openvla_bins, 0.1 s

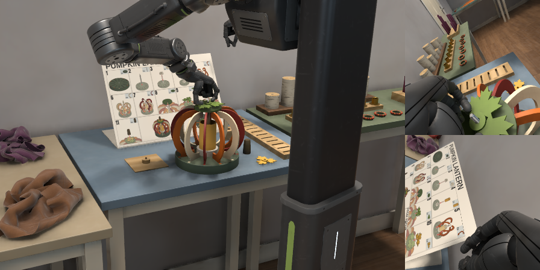R 108 -335 1943, -2 94 35, -97 -10 22, 0, tips 13 32 106, 21 50 107, 5 38 101, -8 35 51, -18 34 46. L 15 -95 1641, 14 96 23, -76 25 -61, 20, tips 14 -16 91, 14 -61 92, 5 -36 62, -8 -33 56, -18 -33 50. Base. Camera 1472, 1 -94 -35

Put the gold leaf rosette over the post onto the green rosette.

128 128 128 128 128 128 139 128 123 127 126 135 126 129 131 121 128 128 129 128 128 128 128 128 128 128 128 128 64 128 128 128 128 128 128 128 128 128 128 128 128 128 128 128 128 128 128
